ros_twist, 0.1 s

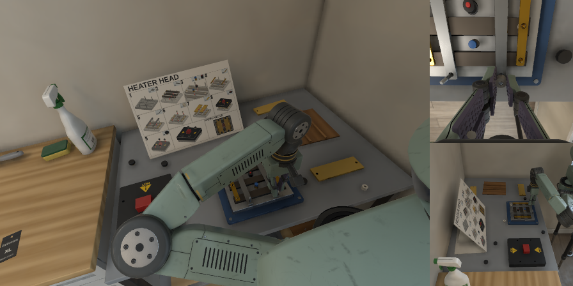R 464 -2 922, 0 0 -100, 0 -100 0, 14. Base. Camera 160 205 1459, 71 -10 -69, -25 -96 -11

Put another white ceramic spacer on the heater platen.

twist: {linear: {x: 0.000, y: 0.000, z: -0.022}, angular: {x: 0.00, y: 0.00, z: 0.00}}
gripper: {position: 0.009}
cmd_vel: {linear: {x: 0.000, y: 0.000}, angular: {z: 0.00}}
